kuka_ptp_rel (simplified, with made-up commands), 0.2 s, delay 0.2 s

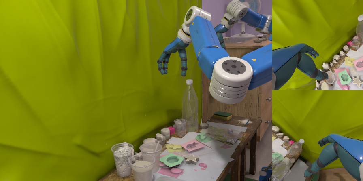R joints 72 63 -46 128 66 -97 74, 492 -126 407, 0 0 -100, 100 0 0, 96, tips 15 -12 123, 21 106 124, 4 106 125. L joints 36 68 -10 126 62 -94 40, 503 274 383, 2 6 -100, -99 10 -1, 71, tips 15 -4 125, 21 -90 126, 4 -92 125. Torso joints 322. Camera -4 1224 593, 57 -78 -25, -82 -57 -7

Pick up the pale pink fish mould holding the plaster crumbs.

L: PTP_REL {A1 -0.80, A2 -3.26, A3 -6.40, A4 1.63, A5 -6.88, A6 1.51, A7 0.98}
L: GRIP(74.2)
L: SET_thumb({thumb_x 0.1, thumb_y 10.4, thumb_z -0.9})
L: SET_index({index_x 0.0, index_y -6.6, index_z -1.0})
L: SET_middle({middle_x 0.0, middle_y -3.6, middle_z 0.0})
